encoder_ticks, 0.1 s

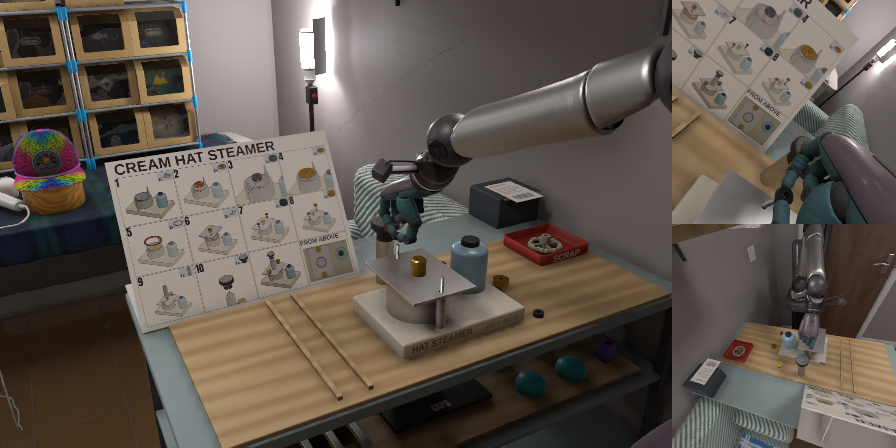R joints -33 21 -25 94 -5 30 22, 609 112 136, 3 0 -100, 100 -9 3, 5, tips 18 32 107, 18 60 108, 6 44 63, -10 43 56, -22 42 51. Torso joints 593. Base. Camera -161 690 586, 79 -47 -40, -52 -85 -2
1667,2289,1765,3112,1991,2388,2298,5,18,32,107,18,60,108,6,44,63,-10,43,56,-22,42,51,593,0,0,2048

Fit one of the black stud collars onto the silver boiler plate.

1665,2295,1763,3118,1989,2377,2303,0,17,35,105,19,54,106,6,44,63,-11,43,56,-21,41,51,593,0,0,2048
